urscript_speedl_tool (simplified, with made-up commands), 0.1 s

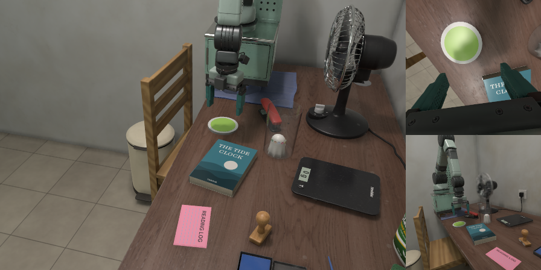R 76 561 981, 0 100 0, 86 0 -52, 94. Camera 669, 1 57 82, 100 -1 0

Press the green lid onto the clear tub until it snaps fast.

speedl(in_tool([-0.004, -0.060, 0.176, 0.00, 0.00, 0.00]), a=5)
rq_move(0)
